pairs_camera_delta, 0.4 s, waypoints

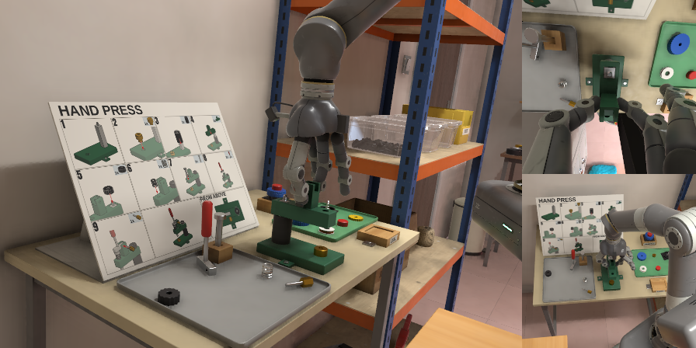R 89 34 890, -6 97 23, 58 -16 80, 21, tips 0 -24 175, 30 94 177, 0 20 178, -30 95 176. Camera 343, 9 -97 -21

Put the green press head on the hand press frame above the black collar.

position x=+0 y=+1 z=+0 rotation rx=+0.0 ry=+0.0 rz=+0.1 grip=+5 thumb thumb_x=+0 thumb_y=-3 thumb_z=+0 index index_x=+0 index_y=+0 index_z=+0 middle middle_x=+0 middle_y=+3 middle_z=+0 ring ring_x=+0 ring_y=-1 ring_z=+0
